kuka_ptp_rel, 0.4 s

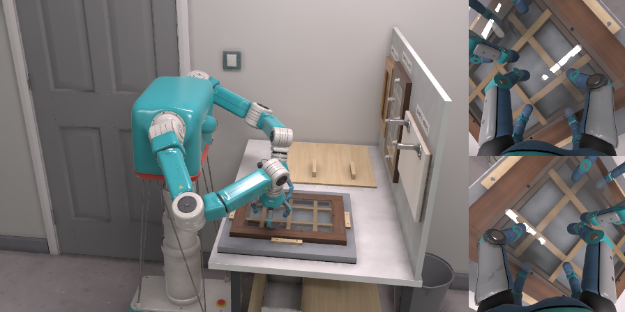R joints 25 60 -14 110 90 -96 41, 390 -321 876, -6 41 -91, 100 -3 -8, 85, tips 0 -49 123, 49 0 123, 0 49 123, -49 0 123. L joints 79 -7 -59 60 74 -77 75, 400 -203 876, -8 -37 -93, -100 2 8, 77, tips 0 47 123, 43 0 123, 0 -44 123, -55 0 123. Torso joints 410. Base. Camera 425 -1821 1769, -9 91 -41, 99 10 -1

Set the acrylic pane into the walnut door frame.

R: PTP_REL {A1 0.45, A2 -0.21, A3 -0.27, A4 -0.63, A5 -0.11, A6 -0.09, A7 -0.25}
R: GRIP(83.8)
R: SET_thumb({thumb_x 0.0, thumb_y 1.2, thumb_z 0.1})
L: PTP_REL {A1 0.84, A2 0.34, A3 -1.17, A4 -0.72, A5 1.60, A6 0.99, A7 -0.38}
L: GRIP(78.9)
L: SET_thumb({thumb_x 0.0, thumb_y 3.3, thumb_z -0.1})
L: SET_index({index_x 4.6, index_y 0.0, index_z 0.0})
L: SET_middle({middle_x 0.0, middle_y -5.2, middle_z 0.0})
L: SET_ring({ring_x -5.1, ring_y 0.0, ring_z -0.5})
